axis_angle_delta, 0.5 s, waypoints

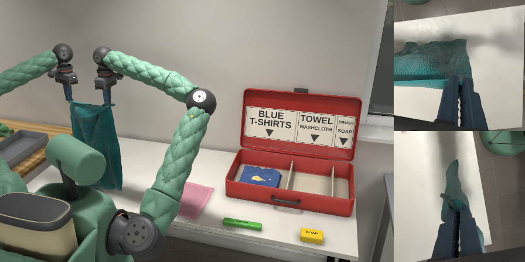R 594 162 493, -7 0 -100, -100 -1 7, 4. L 595 368 493, -7 0 -100, 34 94 -2, 5. Base. Camera -818 -755 1146, 85 30 -44, 32 -95 -3

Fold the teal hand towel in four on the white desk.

right position: 4.8 0.0 -3.0; rotation: 0.13 -0.99 -0.12 0.7; gripper: 0.0
left position: 4.9 0.1 -3.0; rotation: 0.05 -1.00 0.02 1.1; gripper: 0.6
base: 0.0 0.0 0.0
